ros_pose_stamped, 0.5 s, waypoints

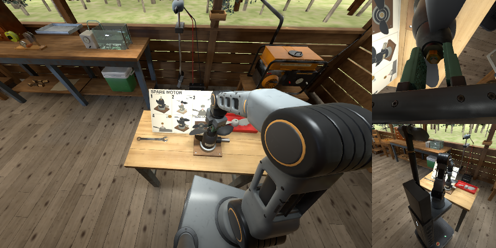R 412 164 228, 0 1 -100, -75 -66 -1, 27. Base. Head 17 53. Camera 11 188 752, 57 18 -80, 29 -96 0
pose: {position: {x: 0.4117, y: 0.1635, z: 0.2281}, orientation: {x: -0.911, y: 0.412, z: 0.001, w: 0.003}}
gripper: {position: 0.0265}
base: {forward: 0.0000, left: 0.0000, turn_left: 0.000}
head: {pan: 0.296, tilt: 0.927}

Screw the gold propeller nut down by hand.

pose: {position: {x: 0.4116, y: 0.1635, z: 0.2281}, orientation: {x: -0.977, y: 0.214, z: -0.002, w: 0.003}}
gripper: {position: 0.0137}
head: {pan: 0.294, tilt: 0.926}
